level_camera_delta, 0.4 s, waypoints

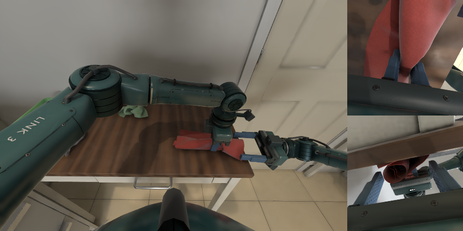R 231 393 284, -100 0 9, -9 -1 -100, 83. L 143 407 296, 0 100 2, -9 2 -100, 18. Base. Head 0 42. Camera 1278, 0 67 74, 100 0 0

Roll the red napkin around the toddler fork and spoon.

R490500500 L501500501500500500495 B500500500 E500502
